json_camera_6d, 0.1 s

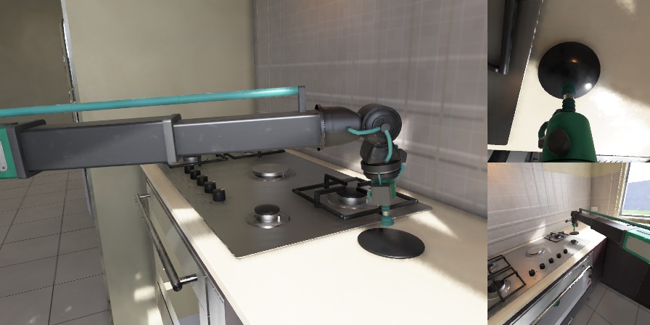R 272 115 686, 19 95 24, 87 -5 -48, 40. Camera 336, -4 -97 -25
{"arm": {"position": [0.272, 0.115, 0.686], "rotation": [0.446, -0.304, 0.842, 0.874, -0.052, -0.482], "gripper": 0.040}}

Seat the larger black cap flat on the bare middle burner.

{"arm": {"position": [0.279, 0.135, 0.689], "rotation": [0.453, -0.260, 0.853, 0.888, 0.043, -0.458], "gripper": 0.040}}
